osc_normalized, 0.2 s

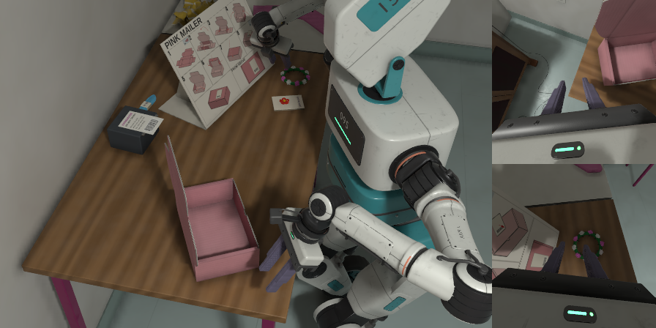R 95 -622 67, -37 -38 -85, -71 71 -1, 46. L 404 252 145, 41 -8 -91, -1 -100 9, 43. Base. Camera 657 975 1247, -19 -69 -70, -96 27 0

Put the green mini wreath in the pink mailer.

[-0.066, -0.075, -0.143, 0.000, 0.001, -0.237, 0.28, 0.000, 0.000, 0.000, 0.000, 0.000, 0.000, 0.33, 0.000, 0.000, 0.000]
